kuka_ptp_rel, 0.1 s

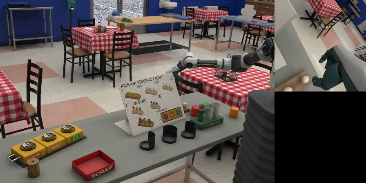R joints 5 59 76 46 -53 19, 436 -649 143, 0 -1 -100, 89 -45 0, 27, tips 15 18 124, 15 75 125, 6 43 74, -10 41 66, -22 39 60. Torso joints 450. Base. Camera 839 1282 854, -9 -93 -37, -100 7 4

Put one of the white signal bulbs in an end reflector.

PTP_REL {A1 -0.77, A2 -0.34, A3 -0.78, A4 1.33, A5 1.40, A6 -2.12}
GRIP(27.4)
